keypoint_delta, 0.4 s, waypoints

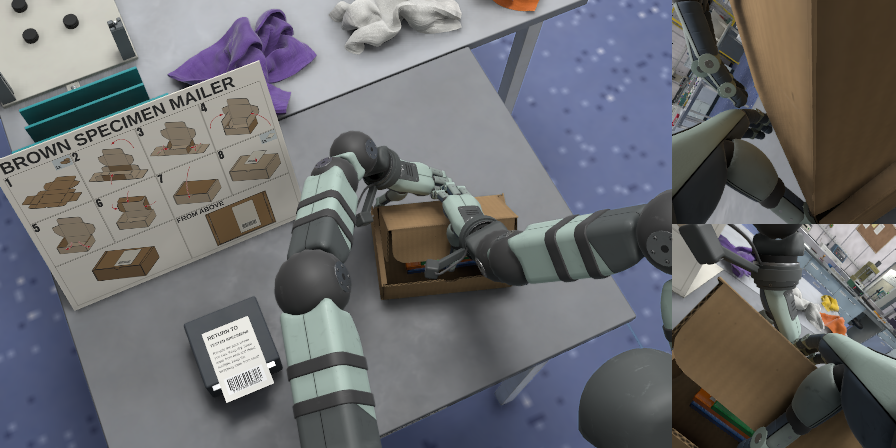R 147 1172 498, -19 98 7, -12 -10 99, 81, tips 12 -22 97, 18 96 100, 4 97 101, -11 97 98. L 105 1237 573, 0 100 0, -99 0 -13, 81, tips 12 17 99, 16 -100 97, 3 -100 99, -10 -100 96. Base. Camera 1287, -2 92 40, 100 2 0

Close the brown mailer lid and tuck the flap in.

R529513486410478536413440520t501507503i500498501m500500499r500496502 L502500499499500501499501500t501504498i502500500m500500500r500501500
